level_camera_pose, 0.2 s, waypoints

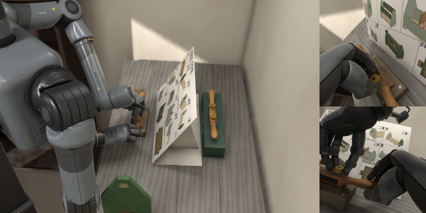R -100 998 895, 53 72 45, 83 -55 -8, 21, tips 17 28 124, 25 63 125, 6 66 125, -13 41 65. L -86 982 980, -1 100 0, -25 0 -97, 20, tips 17 -28 124, 25 -65 125, 6 -65 124, -13 -40 67. Base. Camera 1063, 0 69 73, 100 0 0
R475749474553572545583445492021t500500500i500500500m500500500r500500500 L478746495499600500475500403020t500500500i500500500m500500500r500500500 B500500500

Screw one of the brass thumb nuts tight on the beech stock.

R475749474553572545583445492019t500502499m500499500r500500499 L478746495499600500468500405016t500498500i500501500m500501500
